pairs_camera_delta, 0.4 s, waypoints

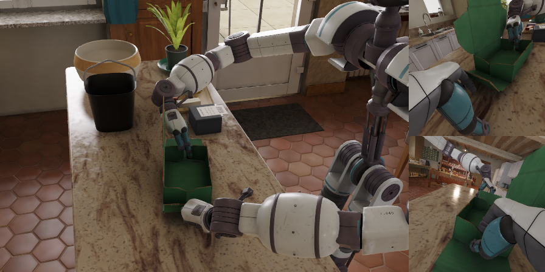R -60 60 1557, 32 92 23, 7 22 -97, 0, tips 23 47 153, 25 67 155, 9 56 77. L -2 267 1246, 12 58 81, 85 36 -39, 51, tips 22 -10 154, 22 -107 156, 9 -55 91. Base. Camera 938, 3 -84 -55

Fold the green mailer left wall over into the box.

R: position x=+0 y=+13 z=+9 rotation rx=+0.4 ry=+0.9 rz=-1.6 thumb thumb_x=-1 thumb_y=+7 thumb_z=-2 index index_x=+1 index_y=-8 index_z=-3 middle middle_x=+0 middle_y=-1 middle_z=+2 | L: position x=-13 y=-41 z=+0 rotation rx=+0.7 ry=+4.2 rz=+11.8 grip=-2 thumb thumb_x=-1 thumb_y=-1 thumb_z=-1 index index_x=+0 index_y=+2 index_z=+0 middle middle_x=+0 middle_y=+0 middle_z=+1 | base forward=+0 left=+0 turn_left=+0.0
